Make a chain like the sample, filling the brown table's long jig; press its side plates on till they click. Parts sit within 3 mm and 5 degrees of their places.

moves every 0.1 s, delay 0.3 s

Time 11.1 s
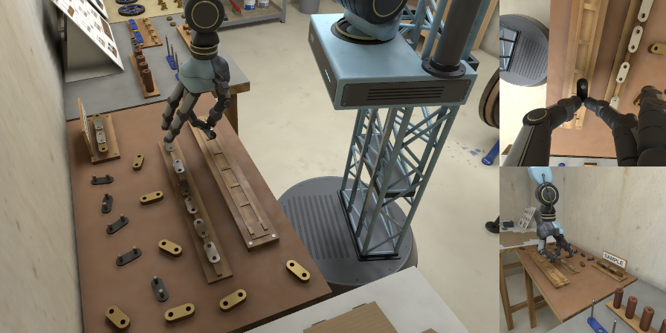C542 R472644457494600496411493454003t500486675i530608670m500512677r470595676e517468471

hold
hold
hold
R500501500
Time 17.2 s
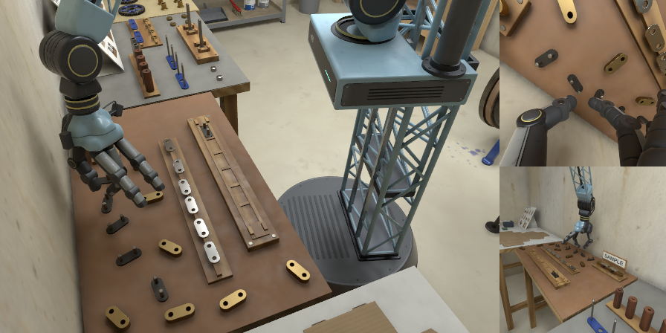C542 R420649402500598482592493462020t500477676i530625657m500520678r470624657e473503481

R500500500500500500500
R500500500
R500502500t500502500m500498500
R498508502t500503499i500499501m500496499r500499501
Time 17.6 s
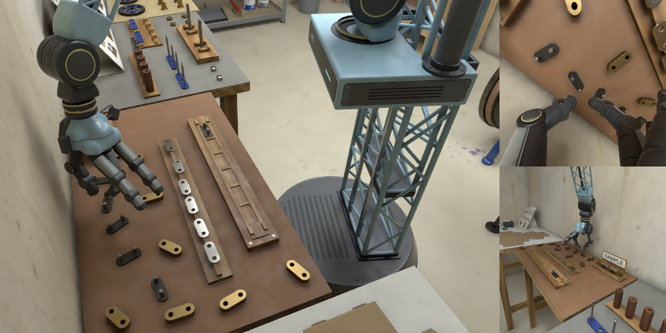C542 R420650401500598481593493464020t500477676i530625657m500520678r470624657e472504481

R497515502t500501500i500501500m500499500r500501500
R498518502t500501500i500500501m500498500
R499517501m500501500
R500513501i500499500
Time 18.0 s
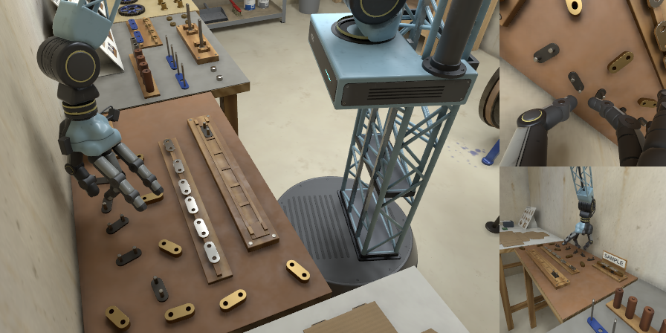C542 R419653401500598481593493464016t500479675i530624657m500518678r470624657e470506481

R500508500m500501500
Ri500501499
hold
hold
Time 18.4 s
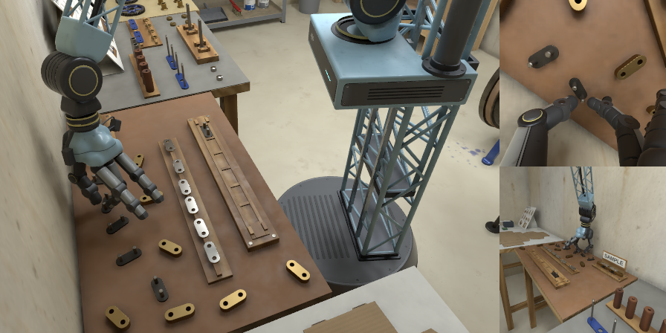C542 R419659401500598481593493464016t500479676i530624658m500518678r470625656e468510480

Rt500502500m500498500
Rt500504500m500496500
Rt500504500
Rt500504500m500496500
Rt500504500m500496500
Rt500504500m500496500
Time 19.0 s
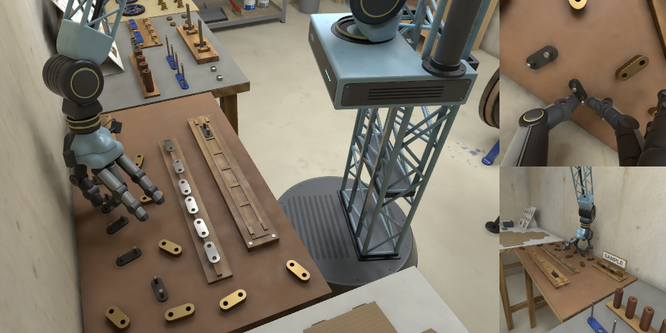C542 R419659401500598481593493464012t500481676i530625657m500516678r470625656e468510480

Rt500504500m500496500
Rt500502499i500499501m500496498r500499501
Rt500505498i500495504m500491496r500495504
Rt500508496i500493506m500486493r500493506
R500498500i500492506r500493506
R500491501t500509496i500492506m500486494r500492506
R504482503i500492506r500492506
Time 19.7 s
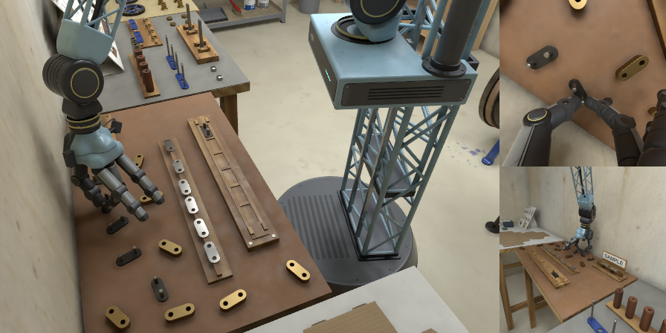C542 R419659401500598481593493464004t500485676i530624658m500512678r470624658e468510480

R512475509500498500500i500492505r500492506
R522473517500497500500i500492505r500492505
R531478525500496500500i500492505r500492505
R537484530500496500500i500492505r500492505
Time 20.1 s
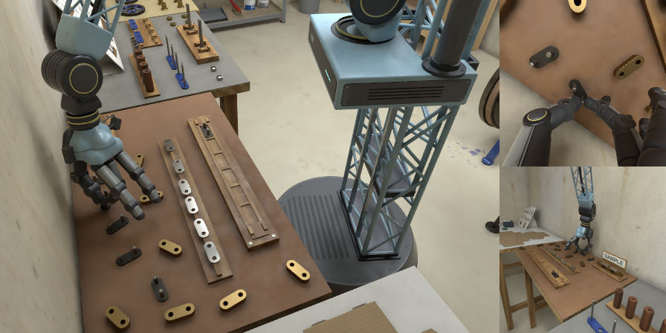C542 R419656402500598481593493464003t500486675i530614665m500512677r470614665e470507481

R540490532500495499500i500492504r500492505
R541495533500495499500i500492504r500493504
R541498533500495499500i500493504r500496502
R542499532501494499500
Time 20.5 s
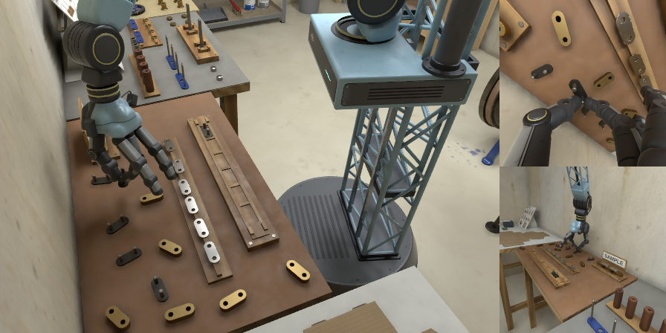C542 R433646413500598481595494470003t500486675i530604672m500512677r470604672e480493492

R541500532501494499500i500497502m500487495r500499500
R541500532500495500500
R541500533500495499500r500498501
R541500532500495499500i500499500r500497501
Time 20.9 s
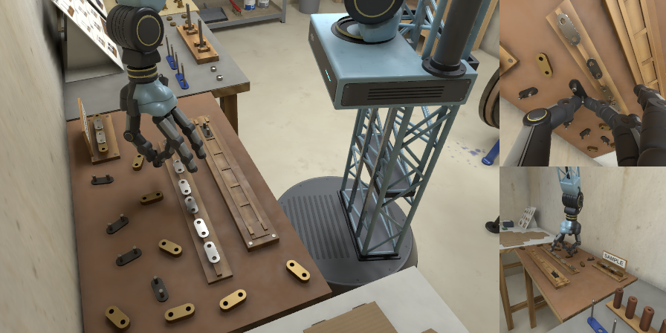C542 R449645425502598482597494477003t500486675i530597675m500512677r470599675e487486498

R538501530500496499500
R534503526500497499500
R525505520
R516506514501499499500
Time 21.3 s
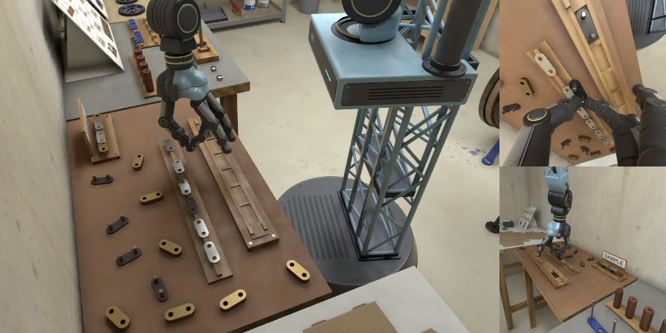C542 R466645439503598482599494484003t500486675i530595676m500512677r470597675e495479505

R507504506
hold
hold
R500506500501500501500
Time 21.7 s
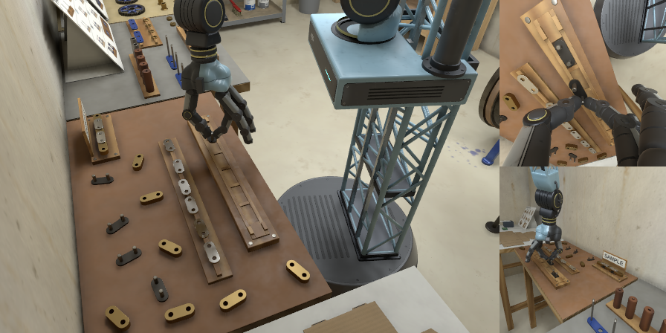C542 R477647448504598482599494487003t500486675i530594676m500512677r470595676e500477508

R500511501501500502500
R500512500500500502500
R501511501499500502500
R501509501499500501500
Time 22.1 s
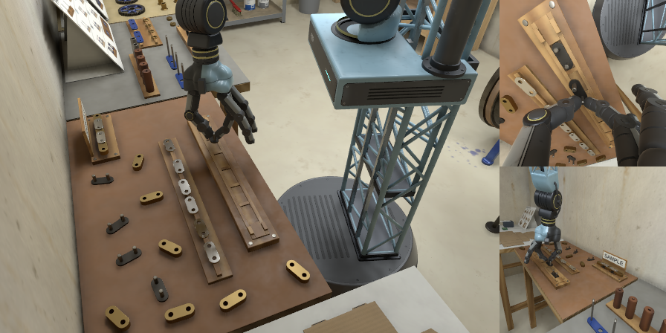C542 R477648449504598482599494487003t500486675i530594676m500512677r470595676e499477506

R501507500
R500505501499500500500
R500504501
R500502501
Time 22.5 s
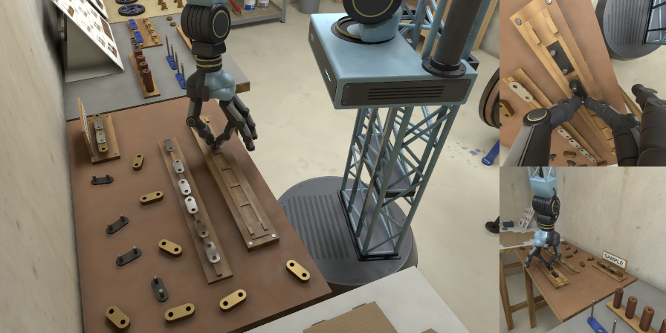C542 R478653449501598482599496487003t500486675i530594676m500512677r470595676e496478501

R501501502
R501502503501500500500
R500502503502500499500
R499502500505500498500
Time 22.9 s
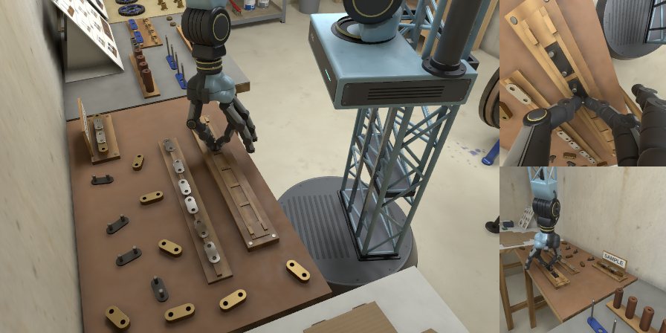C542 R478655449502598481599496487003t500486675i530594676m500512677r470595676e495480501

R498502498506500498500
R498501497505500498500t500507498m500489496r500499500
R499501498t500507497m500487495
Rt500508497
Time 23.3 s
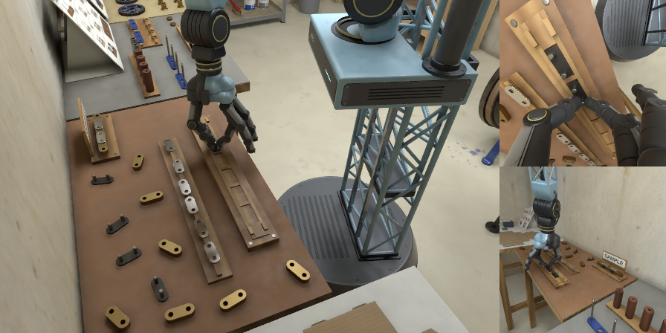C542 R478656450503599484599495487002t500486675i530594676m500512677r470595676e494480499

Rm500486494
Rt500506498m500490496
Rt500502499m500496499
Rt500499500m500501500
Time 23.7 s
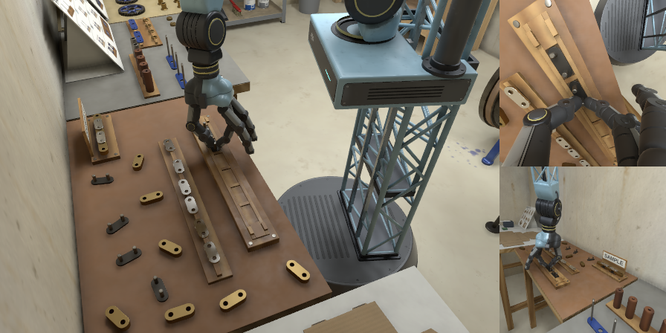C542 R477656450505599488599494487002t500487675i530594676m500512678r470594676e494480497

hold
Rt500499500m500501500
Rt500499500
Rt500496500i500502499m500503500r500502499
Rt500492500i500511494m500507500r500511495
Rt500491501i500520489m500507500r500517491
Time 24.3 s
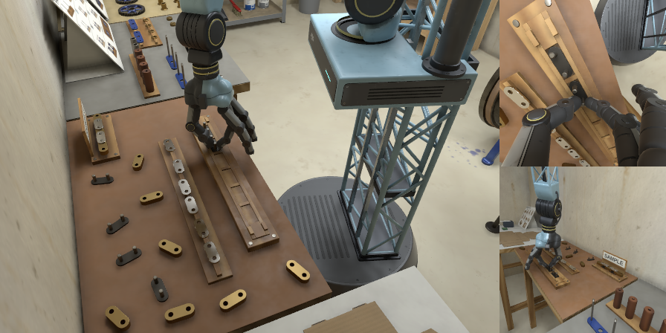C542 R477656449505599488599494487006t500485675i530594676m500514678r470594676e494480496

Rt500494501i500520488m500505500r500521488
Ri500515490m500502500r500519488
Ri500512491r500513490
R500498500i500509493r500508493
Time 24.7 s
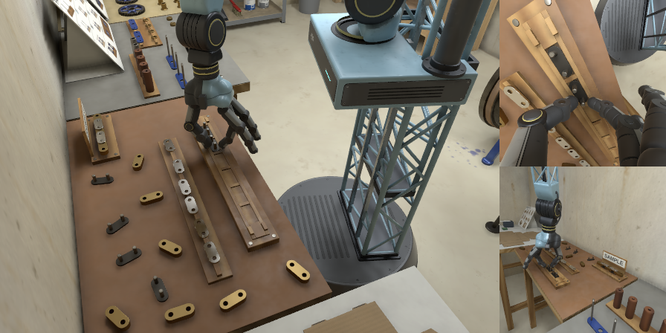C542 R477656449505599488599494487018t500479675i530608669m500520678r470606670e494480496

R498489500500501500500r500504496
R493480498500503500500i500503497r500505496e516489511
R477479493499508500500e511493510
R461484486499513500500t500501500r500505496e499501506
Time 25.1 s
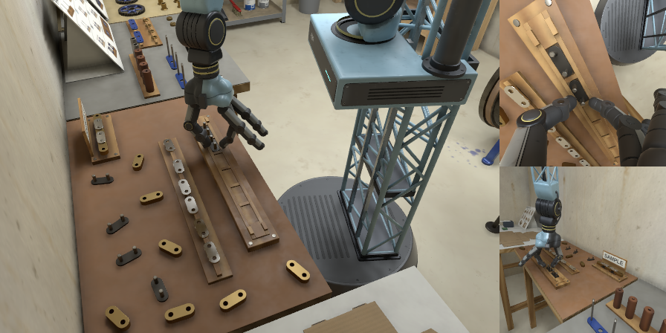C542 R477655449505599488599494487021t500477676i530622659m500521678r470619662e494480496

R449491482499518500500
R447496482499521501500
R447499482498524501500
R447500481498525501500r500502498
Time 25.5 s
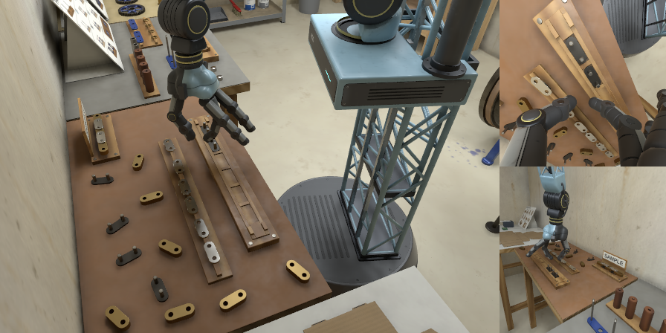C542 R465647445503599487596494473021t500477676i530624657m500521678r470624657e498478500

R446501482499525501500
R446500481499525502500t500499500
R447500481499525502500
R447500482499523502500
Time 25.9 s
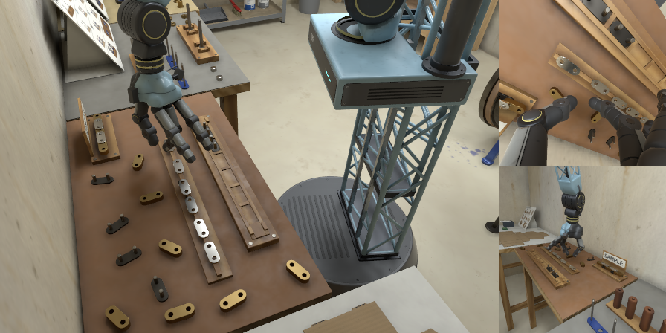C542 R443647437497599485581493441020t500478676i530624657m500521678r470623659e491483496

R449502482499520502500
R453504484499517502500
R464507488500512502500
R476509492500507502500
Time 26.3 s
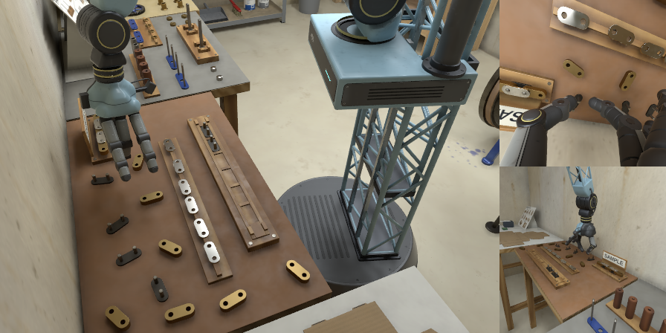C542 R420647429491599486556493417021t500477676i530624657m500521678r470623659e485489485

R489507496500503501500
hold
R500500500500500501500
R501499500
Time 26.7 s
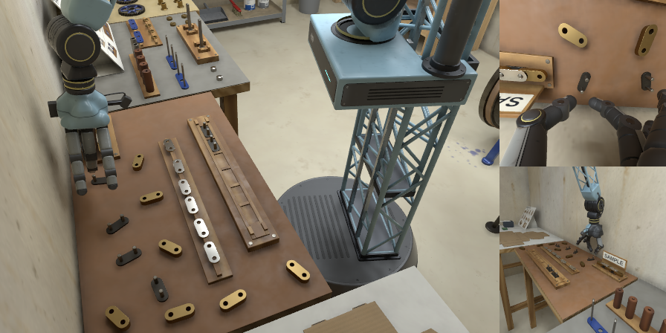C542 R406650424488598487542493409021t500477676i530624657m500521678r470623659e479497477

R501501500t500502500m500498500r500502498
R500507500t500502499i500500501m500497499
R500515500t500505498i500498503m500492497r500499500
R500518499t500501500i500500501m500499500r500502498
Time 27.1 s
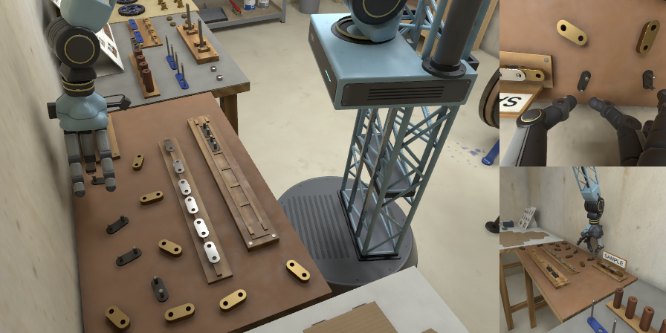C542 R406650424487598487542494409020t500477676i530624657m500521678r470623659e479496477

R501517499t500503499i500498502m500496499r500502498
R501513500t500506499i500496504m500493498r500500499
R500509500t500499501i500501499m500501501r500505496
R500505500t500498501m500504502
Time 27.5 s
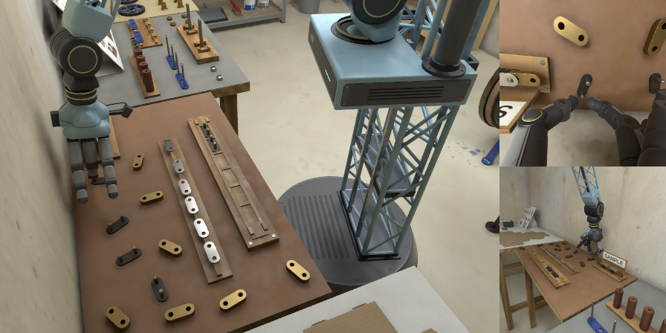C542 R406656424487598487542494409013t500480675i530624658m500516677r470620662e477499476

Rr500509492
Rr500505496
Rr500503497
Rt500501500m500498500r500501499
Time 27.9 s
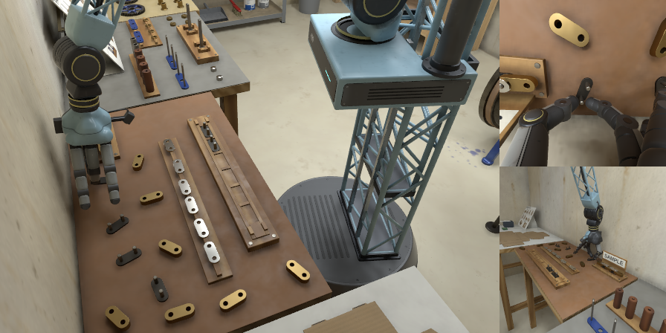C542 R406660423487598487542494409014t500480676i530624658m500517678r470622659e475502474

Rt500504500m500495500
hold
Rt500504500m500495500
Rt500504500m500495500
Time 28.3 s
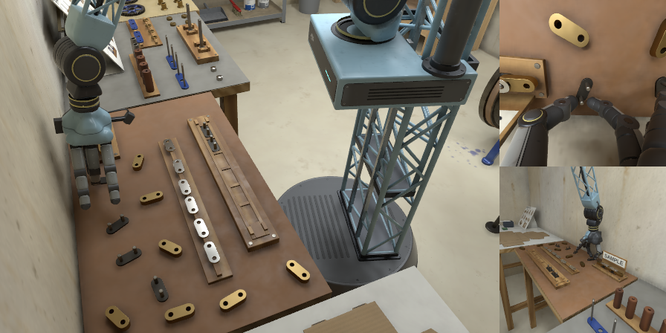C542 R406660423487598487542494409013t500480676i530624657m500516678r470625657e475502474

Rt500504500m500495500
Rt500501500m500497499
Rt500504498i500497502m500492496r500497503
Rt500508496i500493506m500487493r500493506
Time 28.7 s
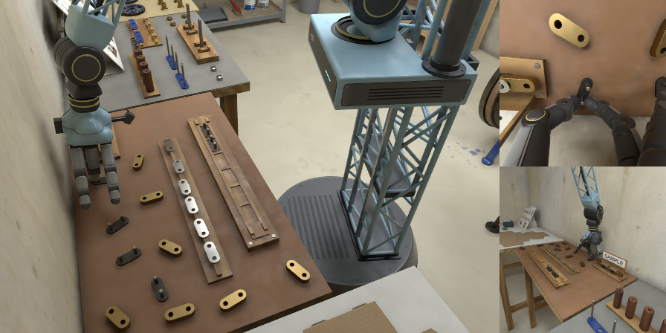C542 R406660423487598487542494409005t500484676i530624657m500512679r470625657e475502474

Rt500509496i500493506m500486493r500493506
R500498500t500510496i500492506m500486494r500492506
R500492501500501500500i500492506r500492506
R503484501500503500500i500492506r500492506
R513476503500508500500t500509497i500492505r500492505
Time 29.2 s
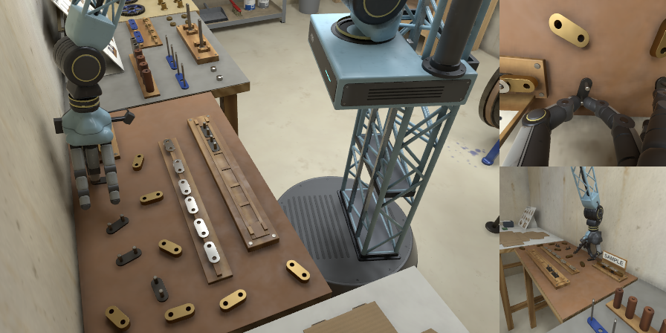C542 R406660423487598487542494409003t500485675i530619662m500511678r470620662e475502474

R525472505500513500500i500492505r500492505e531469489
R539476508500518500500i500492505r500492505e538466482
R547484509500522500500i500492505r500492505
R549491510500525499500
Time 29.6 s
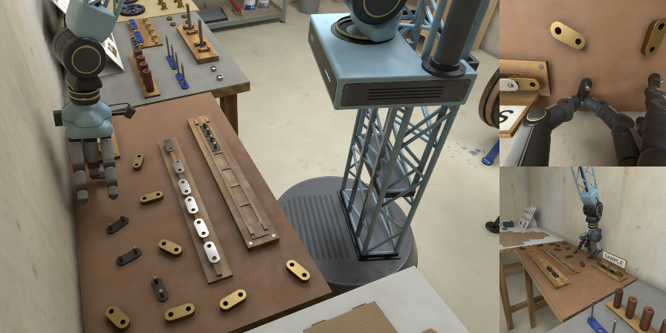C542 R410652425486598488534494406003t500485675i530608669m500511678r470609669e483493473

R548494511501526499500
R547497511501527499500e536481472
R547498510501528499500e532485477
R547500510501528499500e530487481
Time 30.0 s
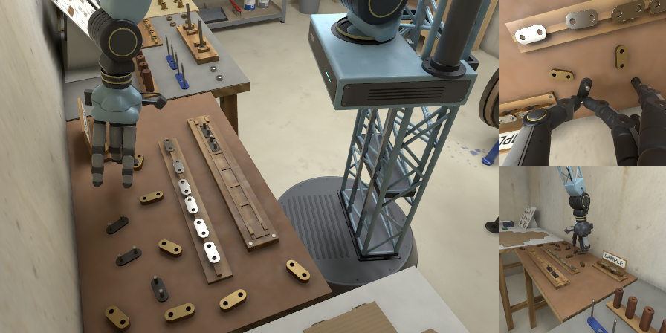C542 R426646428482598492507493400003t500485676i530601674m500511678r470601674e496483466

R547500510501527500500e529489483
R548500510501527500500e528489485
R550500510500527499500e528490487
R550501511500525499500e527491488
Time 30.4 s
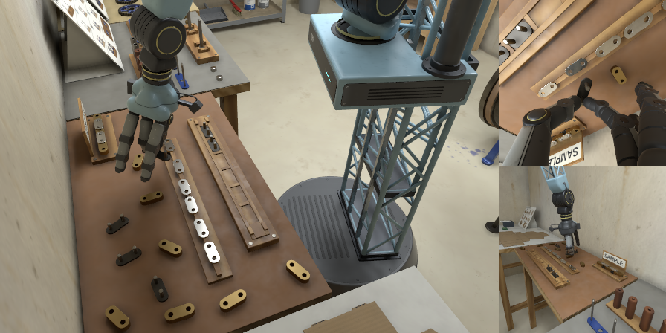C542 R446645433481598499466493406003t500485676i530599675m500511678r470600675e510476457

R548501511501521499500
R540503509501516499500
R529506506501511499500
R518506504501506499500
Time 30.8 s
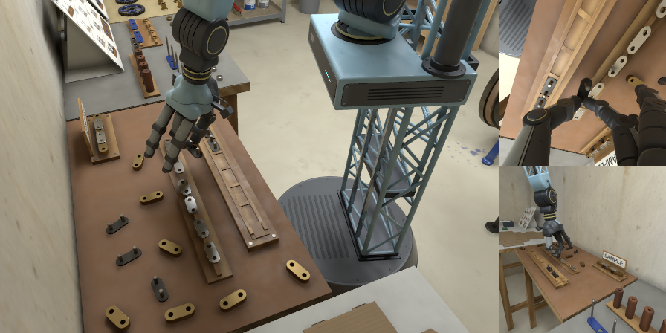C542 R467645438482598506433492426003t500485676i530599675m500511678r470600675e522472452

R508503502
R502501501
hold
hold
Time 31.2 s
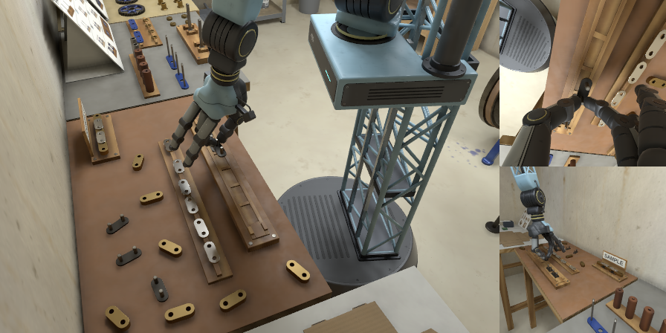C542 R480647441484598510421493439003t500485676i530599675m500511678r470600675e530471446

R499505500500503497500
R498510500500505495500
R497512500501503495500
R499510499502501497500
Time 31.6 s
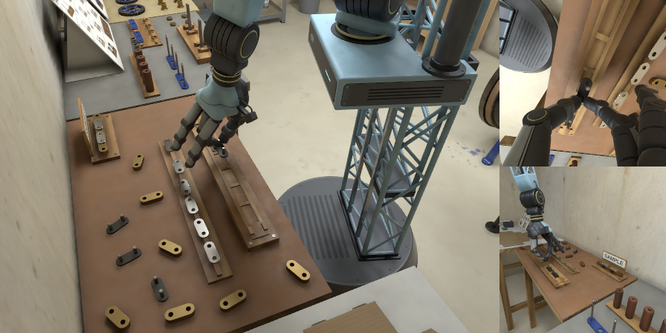C542 R481648441484598510421494439003t500485676i530599675m500511678r470600675e529471446

R501508499
R500507500
R499506500
R500504500
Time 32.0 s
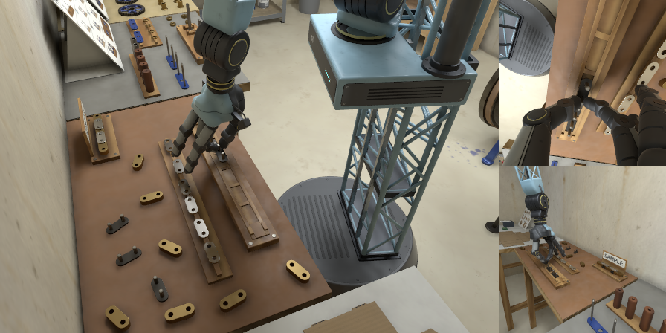C542 R480652441491599513418500442003t500485676i530599675m500511678r470600675e522474445

R500502498501500501500
R499501498
R499501497499500500500
R499501498497500500500
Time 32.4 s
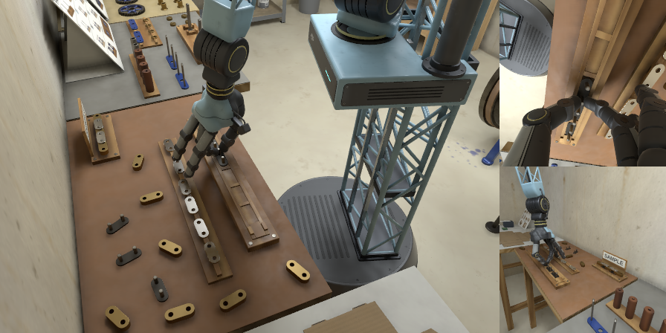C542 R480655441491599513418500442003t500485676i530599675m500511678r470600675e521477442

R501502501495500501500
R502502502494500503500
R501502502495500502500
hold
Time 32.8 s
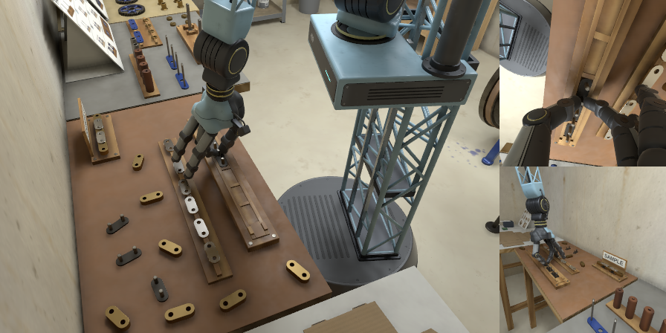C542 R480655440490599511418499443003t500485676i530599675m500511678r470600675e520476444

hold
Rt500507497m500490496
Rt500502499m500496499
Rt500499500m500501500
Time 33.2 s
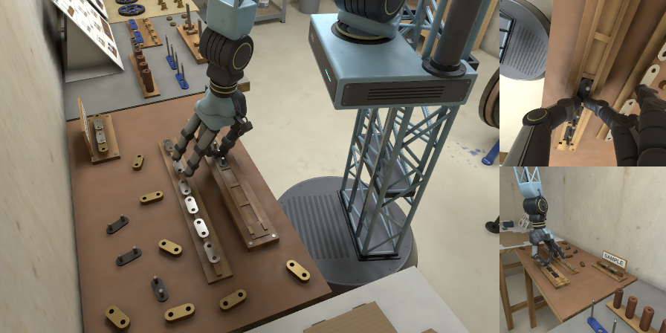C542 R480656441488599506418494443003t500485676i530599675m500511678r470600675e519476446

hold
Rt500499500m500501500
Rt500499500m500501500
Rt500496500m500503500
Rt500492500i500508495m500508499r500508495
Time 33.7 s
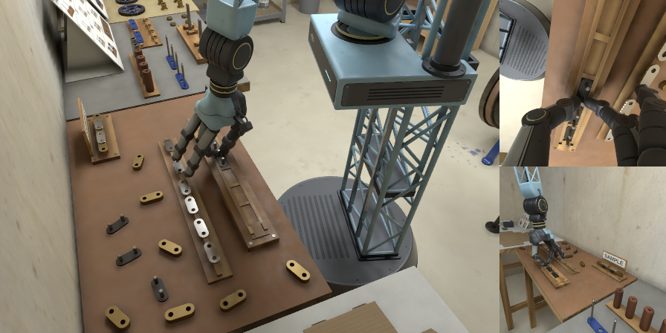C542 R480656440488599506418494443006t500484676i530599675m500513678r470600675e519476446

Rt500491500i500514491m500507500r500514491
Rt500491500i500519487r500515490
R500498500t500497500i500515489r500515490
R499490500500501500500t500501500i500512490r500512490
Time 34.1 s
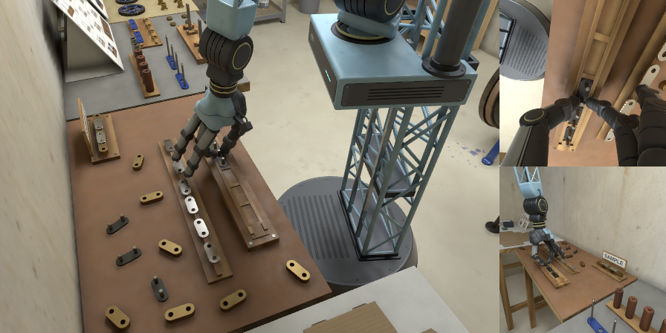C542 R480656440488599506418494443014t500480675i530602673m500517678r470603673e519476446

R496481497500503500500i500508494r500509493
R486480486499510500500i500505496r500506495
R474484474499517499500i500503498
R465491467499523499500
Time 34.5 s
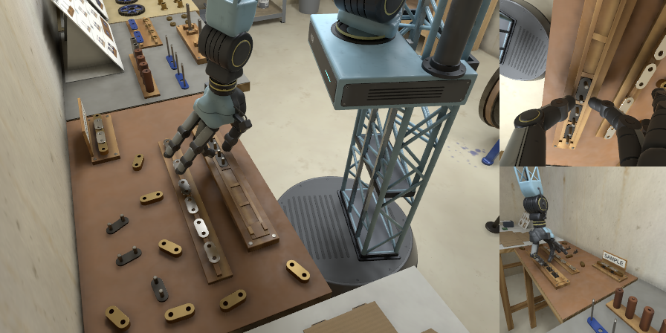C542 R480652440488599506417494444021t500476675i530622659m500520678r470621660e521473449

R462496464498527499500
R462498464497530499500r500501499
R462500464497533500500
R462500464497534501500
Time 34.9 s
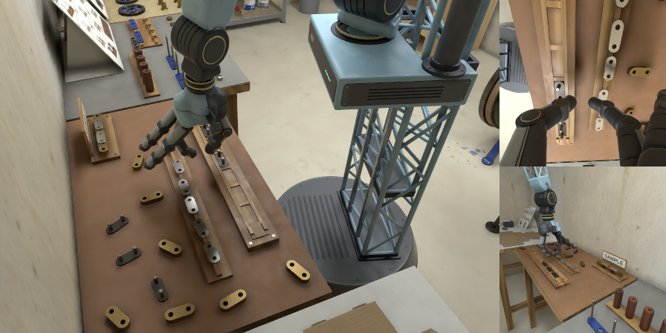C542 R469647429491599507405494468020t500477675i530625657m500520678r470624658e521474448

R463500464496533501500
R462500465496532502500
R463501465497530502500
R465502466498526502500
